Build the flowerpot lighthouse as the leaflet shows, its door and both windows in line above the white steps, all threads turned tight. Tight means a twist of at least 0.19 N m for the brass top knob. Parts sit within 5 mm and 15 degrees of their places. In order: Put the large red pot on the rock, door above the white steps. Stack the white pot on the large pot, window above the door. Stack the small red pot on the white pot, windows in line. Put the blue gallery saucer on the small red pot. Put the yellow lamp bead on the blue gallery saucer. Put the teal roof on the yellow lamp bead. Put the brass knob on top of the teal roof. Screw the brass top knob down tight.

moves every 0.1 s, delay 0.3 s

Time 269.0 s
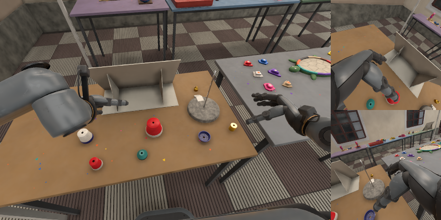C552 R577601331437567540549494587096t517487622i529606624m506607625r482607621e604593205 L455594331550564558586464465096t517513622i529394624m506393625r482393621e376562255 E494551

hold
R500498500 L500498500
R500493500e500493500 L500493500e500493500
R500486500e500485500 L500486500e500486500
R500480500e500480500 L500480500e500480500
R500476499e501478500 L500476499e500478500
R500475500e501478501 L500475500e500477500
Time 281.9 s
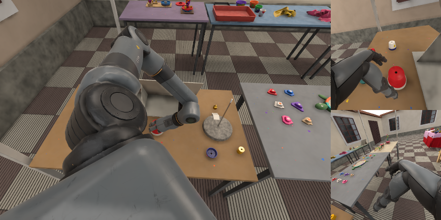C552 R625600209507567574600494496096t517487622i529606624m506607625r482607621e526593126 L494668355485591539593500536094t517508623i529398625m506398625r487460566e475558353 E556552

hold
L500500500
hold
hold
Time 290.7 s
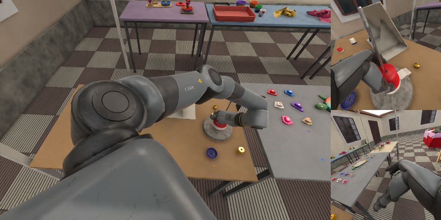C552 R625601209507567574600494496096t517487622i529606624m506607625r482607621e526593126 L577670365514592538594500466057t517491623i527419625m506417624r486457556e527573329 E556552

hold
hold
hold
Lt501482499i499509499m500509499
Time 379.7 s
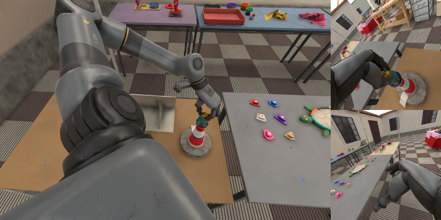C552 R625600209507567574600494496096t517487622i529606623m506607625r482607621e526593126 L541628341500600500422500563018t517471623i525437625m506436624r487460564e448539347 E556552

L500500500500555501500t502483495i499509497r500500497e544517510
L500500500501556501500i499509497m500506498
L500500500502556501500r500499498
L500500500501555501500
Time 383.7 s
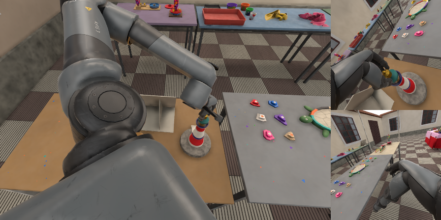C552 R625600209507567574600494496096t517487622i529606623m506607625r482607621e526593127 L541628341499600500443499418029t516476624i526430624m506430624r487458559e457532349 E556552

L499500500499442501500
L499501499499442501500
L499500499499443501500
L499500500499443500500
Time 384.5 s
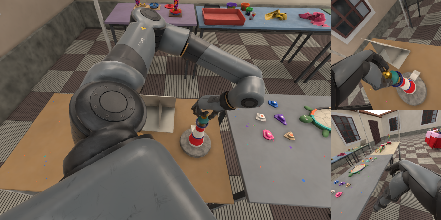C552 R625601209507567574600494496096t517487622i529606623m506607625r482607621e526593127 L541628342500600500586500450029t516476624i526430625m506431624r487460566e488548353 E556552

L499500500500443499500
L499500500500443499500
L499500500499443499500
L499500500499443499500
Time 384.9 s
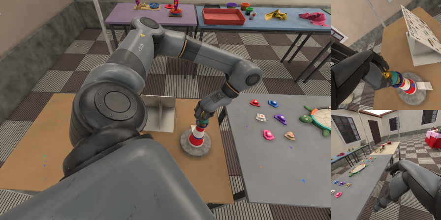C552 R625601209507567574600494496096t517487622i529606623m506607625r482607621e526593126 L541628341500600500589500545029t516476624i526430625m506431624r487460566e485553353 E556552

L499500500500443499500
L500500499500443499500e456480492
L500500498500443498500
L500499499501443499500
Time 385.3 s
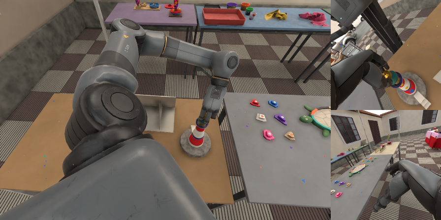C552 R625600209507567574600494496096t517487622i529606623m506607625r482607621e526593126 L541628341500600500523500597029t516476624i526430625m506431624r487460566e471553353 E556552

L500499499500447499500
L500500499500458498500
L500500499501472499500
L500500499501487499500
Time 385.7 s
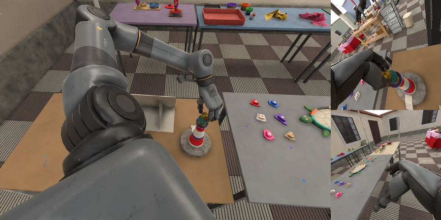C552 R625600209507567574600494496096t517487622i529606623m506607625r482607621e526593126 L541628341499600500440499580029t516476624i526430625m506431624r487460566e453543349 E556552

L500500499500497499500
hold
hold
L500500500500501500500t500495500i499506500m500504500
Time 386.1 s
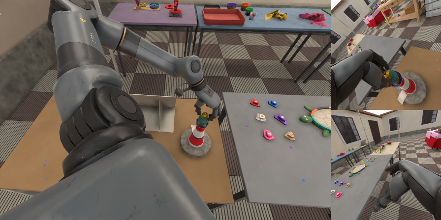C552 R625600209507567574600494496096t517487622i529606623m506607625r482607621e526593127 L541628341500600501411500545029t516476624i526430625m506431624r487460566e446537346 E556552

L500500499500502500500m500505500
L501500499500503500500t500495500i499506500m500505500
L501500500500504500500t501500500i499506500m500505500
L500500500500505500500i499507500m500499500
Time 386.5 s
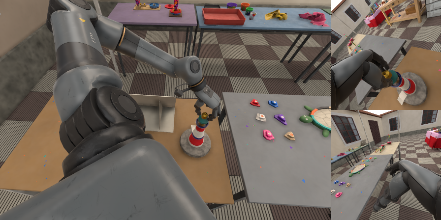C552 R625600209507567574600494496096t517487622i529606623m506607625r482607621e526593126 L541628341500600500411500545029t516476624i526431625m506431624r487460566e446537345 E556552

L500500500500507500500t500494499i500503499m500501500
L499500501500515500500t500487497i500504498m500504498r500500498
L499500501500525500500t501485496i500505497m500506498r500500497
L500500501501539500500t500489497m500504498
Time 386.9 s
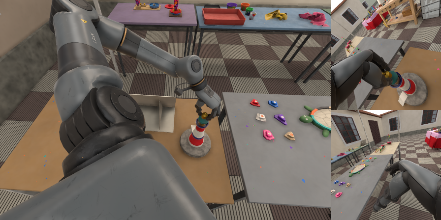C552 R625600209507567574600494496096t517487622i529606623m506607625r482607621e526593126 L541628341500600500413500550021t517474624i525437626m506436625r487460566e446538346 E556552

L501500501501550501500t500488497i500506498m500505498r500500497
L501500501500554501500t500487497i499507498m500506498r500500497e539523513
L501500501500555501500t500485496i499508498m500507498
L501500500501555501500t500484495i499509497m500508497r500500497
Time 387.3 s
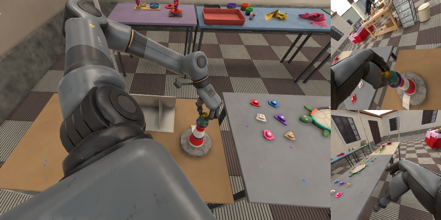C552 R625600209507567574600494496096t517487622i529606623m506607625r482607621e526593126 L541628341501600500439500579018t517471623i525438625m506436624r487460564e452543349 E556552

L501500500501555500500
L502500500501556501500r500499497
L502500499501556501500i499508498e536501500
L502500499501555501500
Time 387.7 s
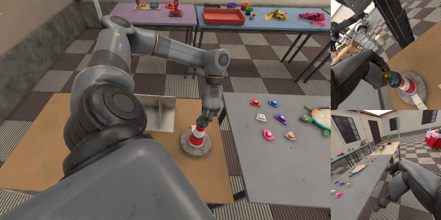C552 R625600209507567574600494496096t517487622i529606623m506607625r482607621e526593126 L541628341501600500517500598017t517471624i525438625m506436624r487460560e469552353 E556552

L501500498501555500500r500499499
L501500498501556500500
L501500498501556500500
L501500498501555500500e506485500
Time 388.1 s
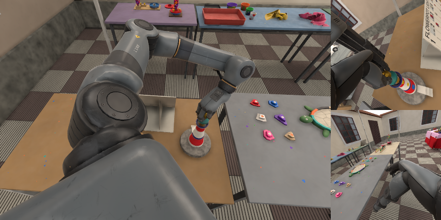C552 R625600209507567574600494496096t517487622i529606623m506607625r482607621e526593126 L541628342500600499585500553017t517471623i525439625m506437624r487459557e484553353 E556552

L500500497501555500500
L500500497501556500500
L500500497501556500500
L499500497501556500500
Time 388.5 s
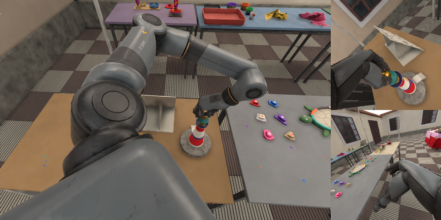C552 R625600209507567574600494496096t517487622i529606623m506607625r482607621e526593126 L541628342500600499596499472017t517471623i525439625m506437624r487458557e488549353 E556552

L499500498500555500500
L498500498500555500500
L498500498500556500500
L498500498500556500500
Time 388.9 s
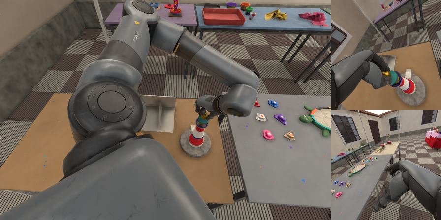C552 R625601209507567574600494496096t517487622i529606623m506607625r482607621e526593126 L542628342500600500542500409017t517471623i525439625m506436624r487458557e481542353 E556552

L498500499500554499500
L498500499500550499500t499484495r500499500
L497500499500546500500
L497500500500540500500
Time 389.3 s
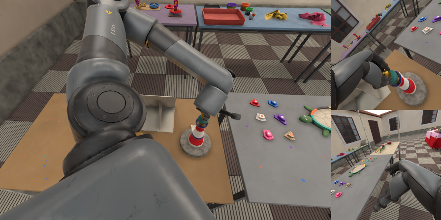C552 R625601209507567574600494496096t517487622i529606623m506607625r482607621e526593127 L542628341499600500470499404017t517471623i525439625m506436624r487458557e462534351 E556552

L498500500499532499500
L498500501499525499500
L499499501500514499500
hold
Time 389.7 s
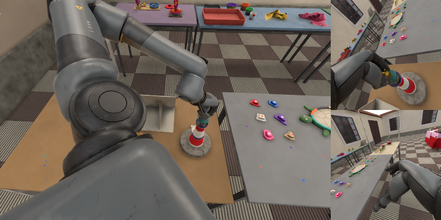C552 R625601209507567574600494496096t517487622i529606623m506607625r482607621e526593127 L542628341498600501414499449017t516470623i525438625m506436624r486457557e448530345 E556552

hold
Lt500485496
L499500501499498499500t500493499i500504499m500504499
L499500501499495500500t500501500i500499500m500500501
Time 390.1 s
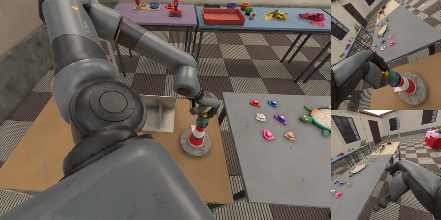C552 R625601209507567574600494496096t517487622i529606623m506607625r482607621e526593127 L541628340499600501403500477017t516471623i525439625m506436624r486457557e446530344 E556552

L499500501500489500500m500499500
L499500501500481500500t500501500i500499500m500499500
L499501500499472500500t500502500i500498500m500498499
L500500501500464500500t500503500i500497500m500497500e521503509
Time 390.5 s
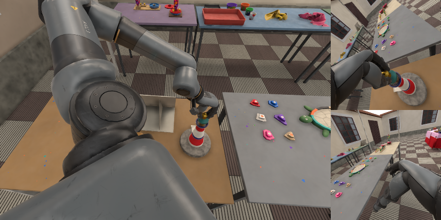C552 R625601209507567574600494496096t517487622i529606623m506607625r482607621e526593127 L541628341500600500404500474019t516472624i525438625m506435625r486457557e446530344 E556552

L501500501500455500500t500503500i501493500m500496500r500502504
L501499501500447500500i501494499m500497500r500502506
L501500500500443500500t501501500i500497499m500499500r500502507
L501500500500442500500m500501500r500501505
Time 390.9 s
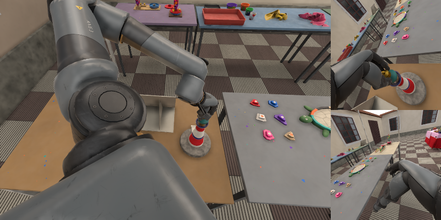C552 R625600209507567574600494496096t517487622i529606623m506607625r482607621e526593127 L541628341499600500422499438024t516474624i525434625m506432625r486457557e450530346 E556552

L500501499499442501500i500501500r500500504
L500501499499442501500r500500502
L499501499499442501500e536517501
L499500499499443500500
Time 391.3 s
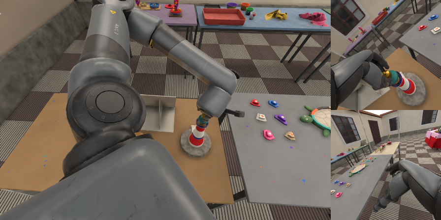C552 R625600209507567574600494496096t517487622i529606623m506607625r482607621e526593126 L542628342501600500494500400029t517476624i526429624m506430625r487460564e471536353 E556552

L499500500499443500500
L500501500499443500500
L500501500499443500500
L499500500499443500500
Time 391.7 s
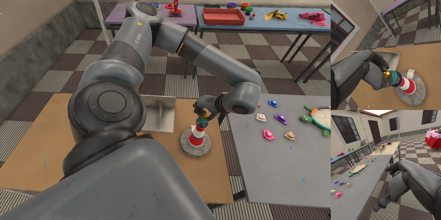C552 R625600209507567574600494496096t517487622i529606623m506607625r482607621e526593126 L541628342500600500574500432029t517476624i526430624m506430625r487460566e486545353 E556552

L499500500499443500500
L499500500500443500500
L499500500500443499500
L499500500500443499500e467497501
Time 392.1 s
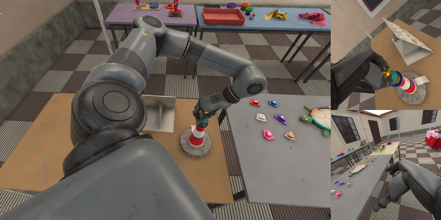C552 R625601209507567574600494496096t517487622i529606623m506607625r482607621e526593126 L541628341500600500599500513029t517476624i526430624m506430625r487460566e487552353 E556552

L499500500500443499500
L499500500500443499500
L499500499500443498500
L500500499500443498500
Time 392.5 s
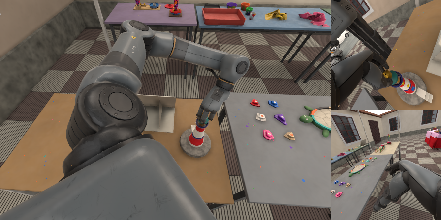C552 R625600209507567574600494496096t517487622i529606623m506607625r482607621e526593126 L541628341500600500553500585029t517476624i526430624m506430625r487460566e477554354 E556552

L500499499500442499500
L500499499500443499500
L500500499500452498500
L500500499500464498500
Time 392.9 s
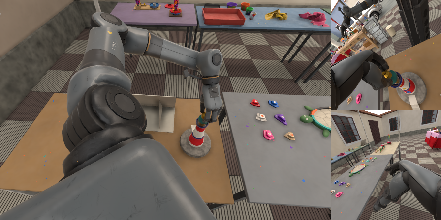C552 R625600209507567574600494496096t517487622i529606623m506607625r482607621e526593126 L541628341499600500469499595029t517476624i526430624m506430625r487460566e459548351 E556552

L500500499500480499500
hold
L501500500501499499500
hold
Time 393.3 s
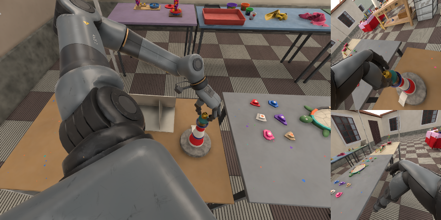C552 R625600209507567574600494496096t517487622i529606623m506607625r482607621e526593127 L541628341500600500413500550029t517476624i526430624m506430625r487460566e447538346 E556552

hold
hold
hold
L500500500500501501500t500496500i500504500m500505500
